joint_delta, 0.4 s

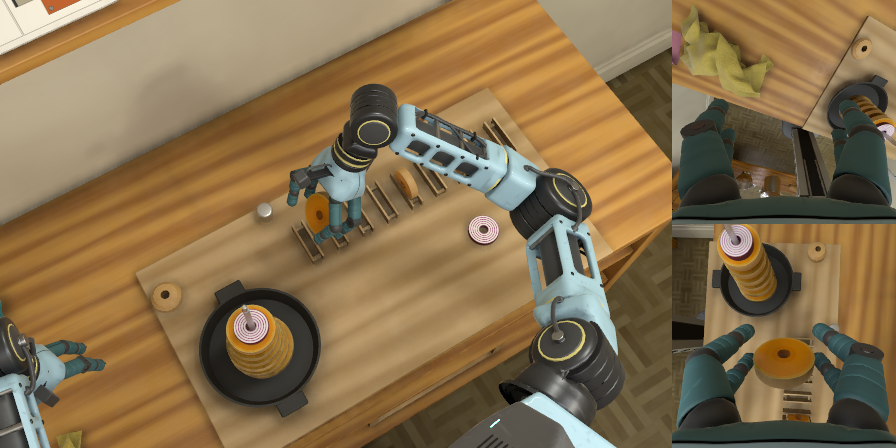R joints 48 53 -28 99 89 -97 52, 506 -242 224, 13 47 -87, 95 -31 -2, 60, tips 19 -38 131, 19 38 131, -19 41 131, -19 -41 131. L joints 108 25 -98 54 -77 99 -61, 596 203 293, 0 0 -100, 0 -100 0, 112, tips 19 66 131, 19 -66 131, -19 -66 131, -19 66 131. Torso joints 734. Base. Camera 145 127 1408, 25 -29 -92, -78 -62 -2

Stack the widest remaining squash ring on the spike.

R446449590561604610538501t500500500i500500500m500486499r500515499 B500500500
